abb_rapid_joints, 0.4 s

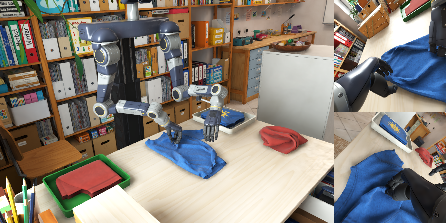R joints -16 -10 -11 99 24 -66 -52, 318 7 23, -1 -4 -100, 29 96 -4, 0, tips 17 42 125, 24 54 126, 4 49 125, -13 47 122, -28 49 109. L joints -3 22 0 80 33 -84 -65, 509 77 91, 1 0 -100, -35 94 0, 37, tips 15 -21 124, 21 -73 126, 4 -73 125, -12 -73 122, -28 -75 109. Torso joints 631. Base. Camera 1236 -836 717, -69 61 -38, 68 74 -5
T_ROB_R: MoveAbsJ [-16.0,-9.6,-11.0,99.1,24.3,-65.6,-52.3], vmax, fine, tool0;
T_ROB_R: g_MoveTo 0.0;
T_ROB_R: Set_thumb [16.5,42.1,124.7];
T_ROB_R: Set_index [23.6,54.5,126.5];
T_ROB_R: Set_middle [4.2,49.5,125.0];
T_ROB_R: Set_ring [-12.8,47.0,121.7];
T_ROB_R: Set_little [-27.5,49.0,109.4];
T_ROB_L: MoveAbsJ [-3.0,21.5,-0.4,80.0,33.4,-84.0,-64.9], vmax, fine, tool0;
T_ROB_L: g_MoveTo 36.7;
T_ROB_L: Set_thumb [15.0,-21.0,124.3];
T_ROB_L: Set_index [21.1,-72.5,125.7];
T_ROB_L: Set_middle [4.1,-72.8,125.0];
T_ROB_L: Set_ring [-12.4,-72.8,121.5];
T_ROB_L: Set_little [-27.7,-75.0,109.2];
Set_torso [631.4];
Set_base [0.0,0.0,0.0];

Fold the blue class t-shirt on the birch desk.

T_ROB_R: Set_thumb [19.1,75.9,107.0];
T_ROB_R: Set_index [19.1,34.0,117.3];
T_ROB_R: Set_middle [4.8,41.4,120.7];
T_ROB_R: Set_ring [-12.7,47.3,121.7];
T_ROB_R: Set_little [-27.2,49.2,109.4];
T_ROB_L: MoveAbsJ [2.5,12.6,1.5,90.3,35.0,-90.2,-71.2], vmax, fine, tool0;
T_ROB_L: g_MoveTo 36.9;
T_ROB_L: Set_thumb [15.0,-20.4,124.3];
T_ROB_L: Set_middle [4.2,-73.5,124.7];
T_ROB_L: Set_ring [-12.1,-72.5,121.2];
T_ROB_L: Set_little [-27.6,-75.2,109.2];
Set_base [-0.1,0.0,0.0];
